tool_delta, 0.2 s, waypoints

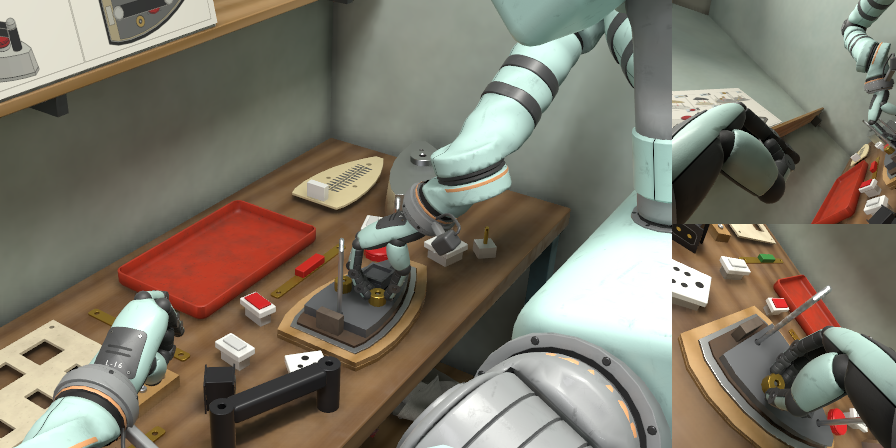R 66 602 915, 1 100 0, -92 1 40, 13, tips 11 27 104, 20 52 104, 5 53 105. L -133 484 666, 18 53 83, -12 85 -51, 0, tips 18 -37 67, 15 -39 104, 5 -37 62. Base. Camera 650, 1 49 87, 100 -3 0

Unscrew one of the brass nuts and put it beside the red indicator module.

R498500500499500448487t504517494i499492498m500492497 L500500500500500500500t500500500i500499501m500500500 B500500500
